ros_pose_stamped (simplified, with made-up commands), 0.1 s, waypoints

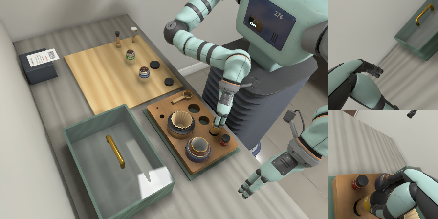R 362 148 875, 0 1 -100, 82 58 0, 27, tips 13 19 104, 20 58 106, 5 59 105. L 480 382 1000, 0 0 -100, -100 0 0, 81, tips 13 10 103, 18 -89 104, 3 -89 105. Base. Camera 815 417 1529, -37 -49 -79, -85 53 8
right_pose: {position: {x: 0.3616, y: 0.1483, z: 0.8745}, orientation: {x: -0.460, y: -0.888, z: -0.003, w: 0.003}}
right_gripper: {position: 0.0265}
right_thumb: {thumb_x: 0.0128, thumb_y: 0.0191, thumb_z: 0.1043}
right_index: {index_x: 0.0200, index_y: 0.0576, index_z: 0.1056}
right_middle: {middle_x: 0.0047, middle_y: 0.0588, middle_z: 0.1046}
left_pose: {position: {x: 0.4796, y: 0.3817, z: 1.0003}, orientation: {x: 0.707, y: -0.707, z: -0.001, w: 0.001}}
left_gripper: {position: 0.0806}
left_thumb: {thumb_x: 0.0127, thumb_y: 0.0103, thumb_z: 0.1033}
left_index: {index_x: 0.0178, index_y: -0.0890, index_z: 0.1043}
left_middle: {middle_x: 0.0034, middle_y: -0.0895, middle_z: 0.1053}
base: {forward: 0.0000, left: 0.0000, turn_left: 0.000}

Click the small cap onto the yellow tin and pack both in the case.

right_pose: {position: {x: 0.3619, y: 0.1481, z: 0.8748}, orientation: {x: -0.460, y: -0.888, z: -0.004, w: 0.003}}
right_gripper: {position: 0.0122}
right_thumb: {thumb_x: 0.0156, thumb_y: 0.0450, thumb_z: 0.0952}
right_index: {index_x: 0.0181, index_y: 0.0434, index_z: 0.1015}
right_middle: {middle_x: 0.0052, middle_y: 0.0463, middle_z: 0.1007}
left_pose: {position: {x: 0.4792, y: 0.3819, z: 0.9998}, orientation: {x: 0.707, y: -0.707, z: -0.001, w: 0.000}}
base: {forward: 0.0001, left: 0.0001, turn_left: 0.000}
